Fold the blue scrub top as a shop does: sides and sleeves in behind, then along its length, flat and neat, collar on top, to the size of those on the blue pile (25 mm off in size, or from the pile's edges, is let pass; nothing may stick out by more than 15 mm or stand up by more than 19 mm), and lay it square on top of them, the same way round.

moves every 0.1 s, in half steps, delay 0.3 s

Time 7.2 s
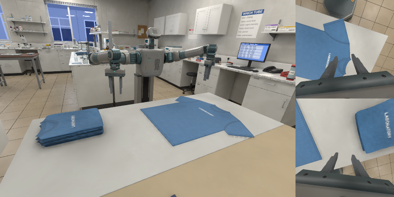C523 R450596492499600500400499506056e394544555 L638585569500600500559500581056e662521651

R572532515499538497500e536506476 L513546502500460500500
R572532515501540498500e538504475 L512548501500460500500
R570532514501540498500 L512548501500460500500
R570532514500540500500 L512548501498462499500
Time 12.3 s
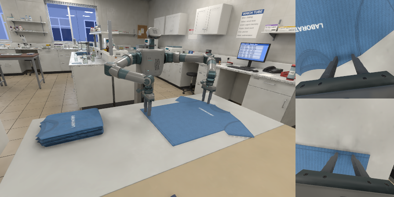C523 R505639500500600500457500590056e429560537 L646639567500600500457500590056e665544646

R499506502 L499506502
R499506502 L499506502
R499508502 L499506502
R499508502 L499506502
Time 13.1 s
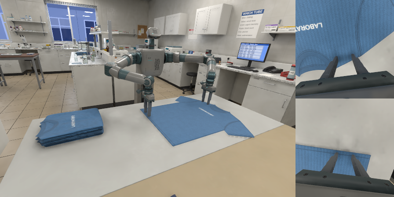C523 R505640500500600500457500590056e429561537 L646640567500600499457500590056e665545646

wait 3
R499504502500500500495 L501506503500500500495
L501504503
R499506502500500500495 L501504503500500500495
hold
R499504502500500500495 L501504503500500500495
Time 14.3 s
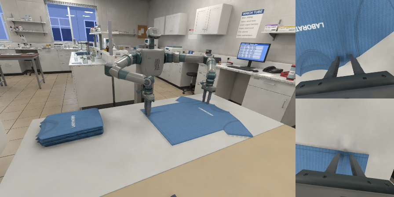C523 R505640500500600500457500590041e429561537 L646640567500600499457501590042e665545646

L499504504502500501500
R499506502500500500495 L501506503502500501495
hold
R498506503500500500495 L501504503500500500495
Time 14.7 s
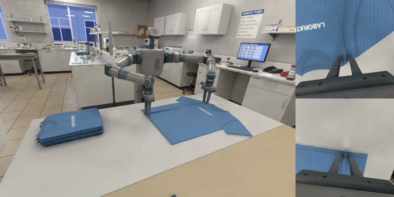C523 R505640500500600500457500590031e429561537 L646640567500600500457500590032e664545646

hold
R498504503502500501495 L499506504500500500495
hold
R499506502502500501495 L499504504500500500495
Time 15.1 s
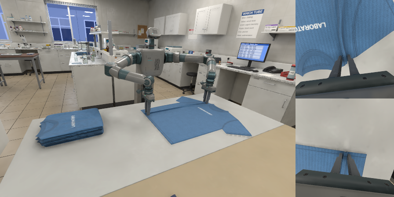C523 R505640500500600499457501590022e429561537 L646640567500600500457500590022e664545646

hold
R499506502500500500496 L499506504501500498496
hold
R498504503500500500497 L501504503503500499497
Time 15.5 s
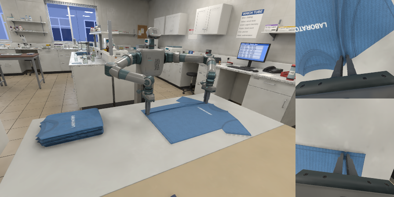C523 R505640500500600500457500590012e430561537 L646640567500600499457501590013e665545646

R498506503
L501506503502500501497
hold
R498506503500500500497
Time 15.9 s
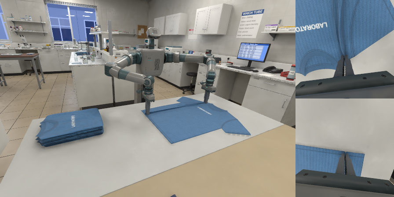C523 R506640500500600500457500590004e430561537 L646640567500600500457500590004e664545646

L499506504500500500504
hold
R498506503502500501504
hold
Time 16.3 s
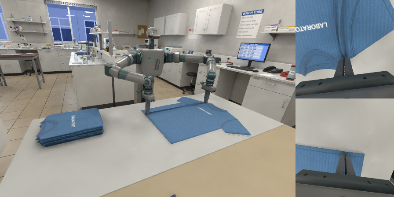C523 R506640500500600499457501590004e429561537 L646640567500600499457500590003e665546646

hold
L499504504
hold
hold
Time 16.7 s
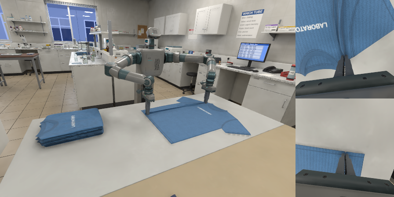C523 R505640500500600500457500590004e429561537 L646640567500600499457501590003e665546646

L501506503
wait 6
L499504504
hold
hold
hold
R498498499 L502496501
R499490497500502500500 L502488497
R502478494 L504476493
R504466491498500499500 L506466492498500499500
R505456486497500498500 L507456490497500498500
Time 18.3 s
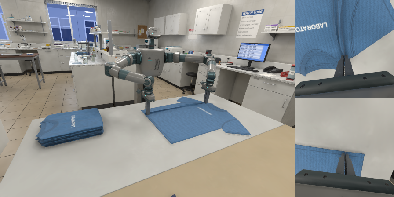C523 R505640500500600500457500590004e430561537 L646640567499600500457500590003e665545646

R506452485 L508452488
R507448483 L508448484
R508444481497500501500 L511446481498500499500
R510440478496500499500 L510440478498500496500
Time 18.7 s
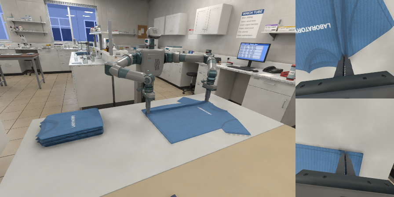C523 R506635498501600499457501590004e430559537 L647635565500600499457501590003e665544646

R511436476 L511436476
R510434475496500499500 L512434475497500498500
R512434472497500498500 L514434473497500498500
R513434470495500497500 L516432470495500497500e487470484
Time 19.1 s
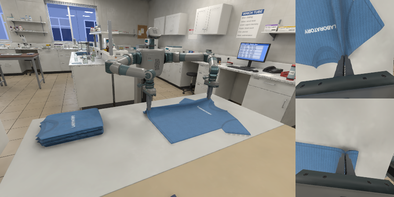C523 R508625494501600497457503590004e432554536 L649625561501600497457503590003e664539645

R515432467494500498500 L519432469495500497500e485468480
R515432467492500497500 L518430466493500496500
R516432465492500497500 L518432466493500496500
R516432465492500497500 L518432464493500496500
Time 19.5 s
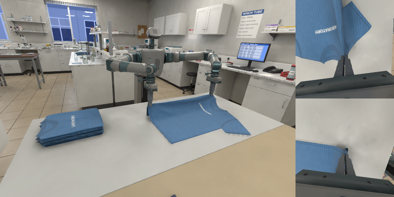C523 R510614489503600495457505590004e435549536 L652614556503600495457505590003e662534643

R518432464492500497500 L518432464493500496500
R519432462492500497500 L519434462493500496500
R517434461492500497500 L519434462492500497500
R520436460492500497500 L519436462492500497500
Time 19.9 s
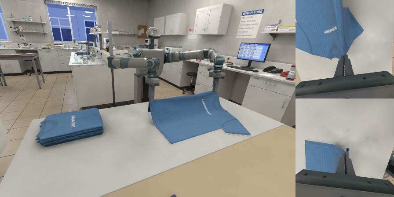C523 R513603483504600491458509590004e439544535 L655603550504600492458509590003e660529641

R517438461492500497500 L519438462493500496500
R519442462492500497500 L519442462493500496500
R519444462492500497500 L519444462493500496500
R518448464 L518448464
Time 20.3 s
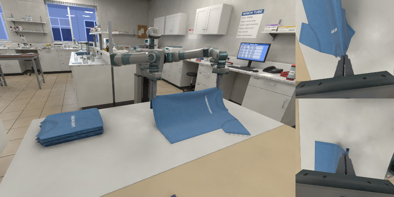C523 R516593476506599488458513590004e444539535 L658593543506599488458513590003e657526637

R516450465494500498500 L516450465495500497500
R515454467494500498500 L515456467495500497500
R516460470494500498500 L514460469495500497500
R514464473495500497500 L514464473495500497500
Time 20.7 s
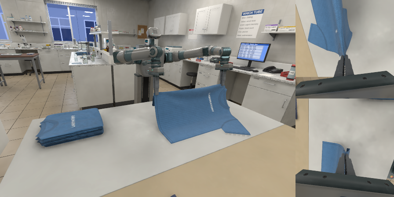C523 R519585470507599485458516589004e450535534 L661585537507599485458516589003e653523632

R511466476 L511468476
R509472480497502498500 L511472481497498498500
R508478484496502499500 L507476483497500498500
R505486489
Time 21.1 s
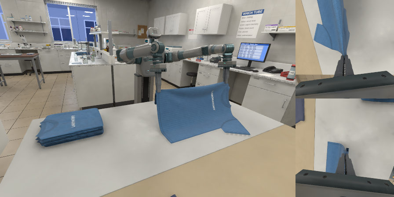C523 R522579465508598483458519589004e456532535 L663579532509598483458519589003e649521628

L502490497
hold
hold
R498496503
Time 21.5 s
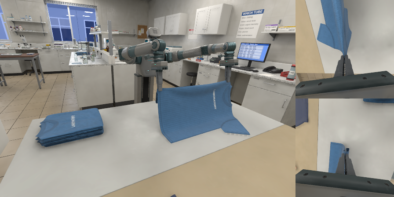C523 R523576462508598481459520589004e459530535 L664576529509598482459520589003e647521626

hold
hold
hold
hold
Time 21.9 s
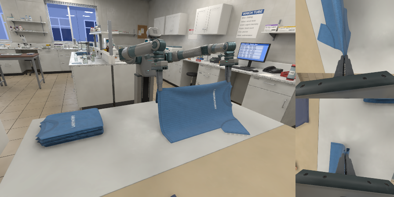C523 R523576462508598481459521589004e459530535 L664576529509598482459521589003e647521626

hold
hold
hold
hold
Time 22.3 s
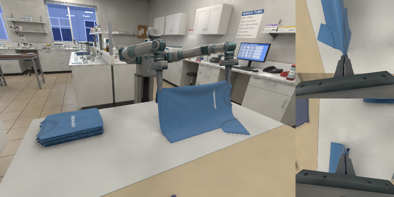C523 R523576462508598481459521589004e459530535 L664576529509598482459521589003e647521626

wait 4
R497502505498498499500 L498504503497500501500
R497508508497498498500 L496508507496500499500
R496514509495500497500 L496514509494500498500
R495518511493500496500 L495518511492500497500
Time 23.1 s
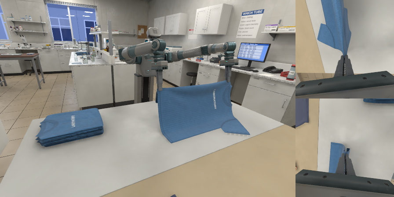C523 R523576462508598481459521589004e459530535 L664576529509598482459521589003e647521626

R494520513493500496500 L497520512492498497500
R493522514493498496500 L494522513492498497500
R493524514492500494500 L493524514491500496500e521508526
R492524519492500494500 L490524518491500496500e521506529
